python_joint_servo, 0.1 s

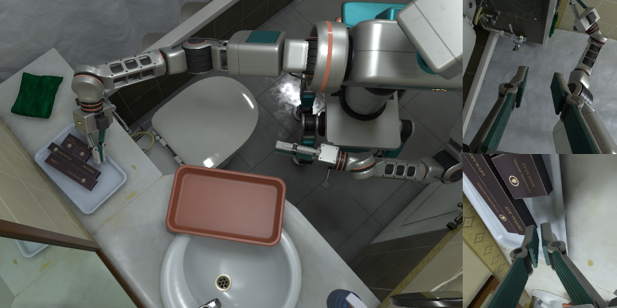R joints -5 76 65 47 -123 99 37, 430 -952 40, 62 -3 -78, -64 55 -54, 6. L joints 64 -7 -75 96 -118 34 52, 352 -364 15, -20 -97 -10, 1 -11 99, 34. Torso joints 123. Camera 762 -509 1230, -30 -2 -95, -6 100 0
right.servo_j([-0.079, 1.328, 1.142, 0.815, -2.146, 1.729, 0.643])
right.gripper.move(0.006)
left.servo_j([1.109, -0.121, -1.315, 1.675, -2.063, 0.595, 0.912])
left.gripper.move(0.034)
torso.move(0.123)

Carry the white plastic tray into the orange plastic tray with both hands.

right.servo_j([-0.097, 1.282, 1.172, 0.878, -2.167, 1.728, 0.650])
right.gripper.move(0.008)
left.servo_j([1.109, -0.121, -1.315, 1.675, -2.060, 0.594, 0.910])
